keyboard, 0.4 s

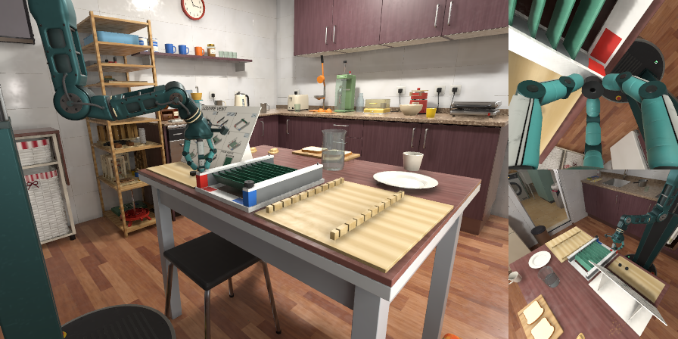R -184 233 919, 0 100 0, -71 0 -70, 27, tips 0 -22 152, 19 11 152, -18 10 153. Base. Camera 322, -1 26 97, 100 2 0

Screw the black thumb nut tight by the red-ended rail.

> q46 index 0 0 1 middle 1 -1 0
